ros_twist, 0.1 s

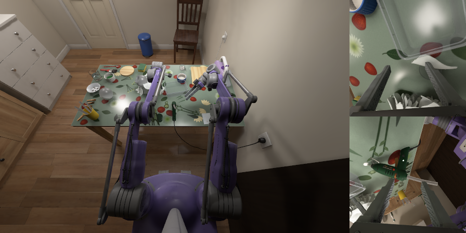R 553 -83 915, -41 69 -59, -84 -3 54, 57. L 773 114 821, 31 -2 -95, -95 5 -31, 74. Camera 23 0 1576, 49 0 -87, 0 -100 0

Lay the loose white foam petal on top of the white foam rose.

right_twist: {linear: {x: 0.000, y: 0.000, z: 0.000}, angular: {x: 0.00, y: 0.00, z: 0.00}}
right_gripper: {position: 0.057}
left_twist: {linear: {x: -0.022, y: -0.022, z: 0.001}, angular: {x: 0.00, y: 0.00, z: 0.00}}
left_gripper: {position: 0.074}
